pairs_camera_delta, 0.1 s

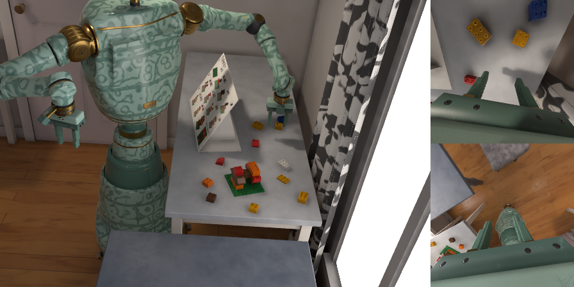R -478 -6 1546, -7 80 60, -96 -22 18, 45. L 275 -91 2128, -7 80 60, 100 8 1, 57. Base. Camera 1265, 7 -80 -60

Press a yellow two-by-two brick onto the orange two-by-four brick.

R: position x=+0 y=+0 z=+0 rotation rx=+0.0 ry=+0.0 rz=+0.0 | L: position x=+18 y=-20 z=+46 rotation rx=-0.2 ry=+2.4 rz=+1.8 | base forward=+0 left=+0 turn_left=+0.0
